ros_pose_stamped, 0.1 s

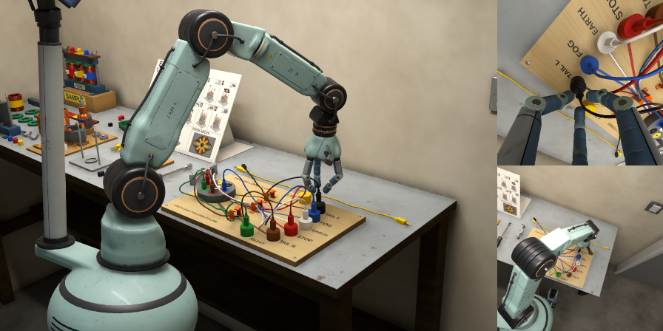R 393 -233 89, -2 9 -100, -17 98 9, 22, tips 0 -19 147, 17 10 146, -17 9 147. Base. Camera -943 -977 782, 75 54 -38, 57 -82 -5
pose: {position: {x: 0.3931, y: -0.2327, z: 0.0885}, orientation: {x: 0.086, y: -0.995, z: -0.047, w: 0.004}}
gripper: {position: 0.0219}
thumb: {thumb_x: 0.0000, thumb_y: -0.0187, thumb_z: 0.1465}
index: {index_x: 0.0165, index_y: 0.0096, index_z: 0.1463}
middle: {middle_x: -0.0167, middle_y: 0.0090, middle_z: 0.1466}
base: {forward: 0.0000, left: 0.0000, turn_left: 0.000}

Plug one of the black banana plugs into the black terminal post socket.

pose: {position: {x: 0.3930, y: -0.2326, z: 0.0858}, orientation: {x: 0.086, y: -0.995, z: -0.048, w: 0.005}}
gripper: {position: 0.0121}
thumb: {thumb_x: 0.0000, thumb_y: -0.0138, thumb_z: 0.1465}
index: {index_x: 0.0126, index_y: 0.0077, index_z: 0.1463}
middle: {middle_x: -0.0118, middle_y: 0.0071, middle_z: 0.1466}
